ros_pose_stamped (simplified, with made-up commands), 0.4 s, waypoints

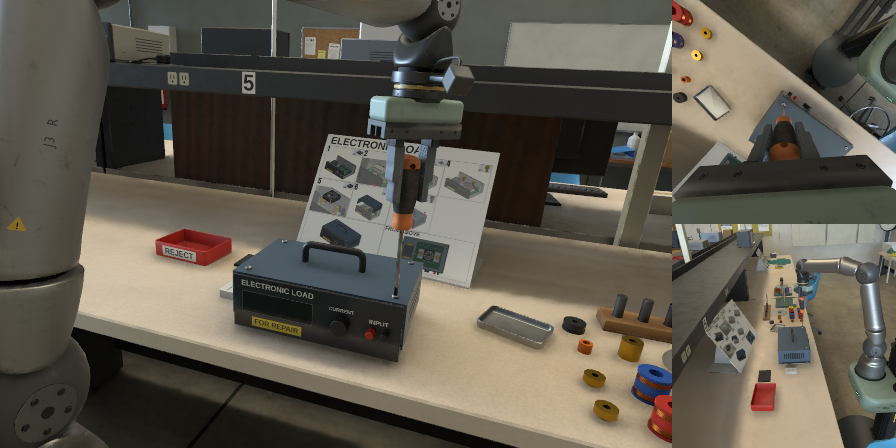R 383 -284 256, 0 1 -100, -65 76 0, 32. Base. Camera -194 -362 388, 91 28 -30, 31 -95 6
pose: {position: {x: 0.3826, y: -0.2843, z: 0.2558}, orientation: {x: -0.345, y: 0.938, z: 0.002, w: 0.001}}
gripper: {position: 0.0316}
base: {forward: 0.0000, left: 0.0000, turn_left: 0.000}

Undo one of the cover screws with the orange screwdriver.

pose: {position: {x: 0.3844, y: -0.2862, z: 0.2549}, orientation: {x: -0.740, y: 0.673, z: -0.001, w: 0.002}}
gripper: {position: 0.0217}
base: {forward: -0.0001, left: 0.0000, turn_left: 0.000}
